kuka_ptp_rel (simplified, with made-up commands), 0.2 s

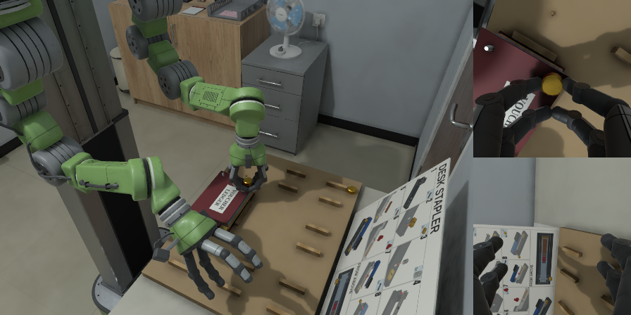R joints 2 -40 55 98 154 67 -21, 548 -241 1018, 81 -14 -57, -59 -10 -80, 114, tips 18 -65 147, 18 65 147, -18 65 147, -18 -65 146. L joints -21 -32 84 54 129 135 0, 424 66 944, 0 1 -100, 87 49 0, 20, tips 19 18 147, 18 -18 147, -18 -7 142, -18 7 142. Torso joints 777. Base. Camera 744 -540 1619, -39 66 -64, 87 49 -3

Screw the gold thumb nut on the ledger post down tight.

R: PTP_REL {A1 0.01, A2 -0.28, A3 0.51, A4 -0.28, A5 0.02, A6 -0.06, A7 0.02}
L: PTP_REL {A1 -0.49, A2 -1.48, A3 0.11, A4 1.79, A5 -0.34, A6 1.02, A7 -24.17}
L: GRIP(5.6)
